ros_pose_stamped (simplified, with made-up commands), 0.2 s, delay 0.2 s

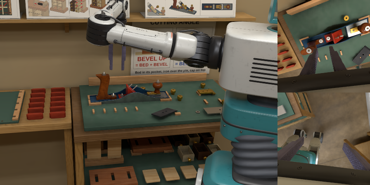R 269 -200 302, 0 0 -100, 0 -100 0, 128. L 288 588 178, 0 1 -100, 29 -96 -1, 37. Base. Camera -977 162 682, 88 23 -42, 27 -96 4
right_pose: {position: {x: 0.2693, y: -0.1999, z: 0.3019}, orientation: {x: 1.000, y: 0.000, z: 0.000, w: 0.000}}
right_gripper: {position: 0.1280}
left_pose: {position: {x: 0.2880, y: 0.5878, z: 0.1779}, orientation: {x: -0.989, y: -0.147, z: -0.001, w: 0.004}}
left_gripper: {position: 0.0370}
base: {forward: 0.0000, left: 0.0000, turn_left: 0.000}

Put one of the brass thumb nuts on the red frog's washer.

right_pose: {position: {x: 0.2694, y: -0.2000, z: 0.3018}, orientation: {x: 1.000, y: 0.000, z: 0.000, w: 0.000}}
left_pose: {position: {x: 0.3147, y: 0.4991, z: 0.1676}, orientation: {x: -0.999, y: -0.044, z: -0.004, w: 0.001}}
left_gripper: {position: 0.0418}
base: {forward: -0.0002, left: -0.0001, turn_left: 0.000}
